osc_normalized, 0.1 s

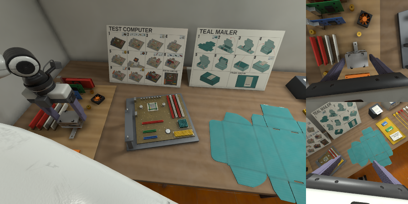R 369 -219 389, 42 3 -91, -34 -92 -19, 128. L 277 461 76, 0 0 -100, 40 -92 0, 98. Base. Camera 140 31 528, 59 26 -77, 40 -92 0

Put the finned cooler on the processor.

[0.000, 0.000, 0.000, 0.000, 0.000, 0.000, -1.00, 0.000, 0.000, -0.006, 0.000, 0.000, 0.000, -0.54, 0.000, 0.000, 0.000]
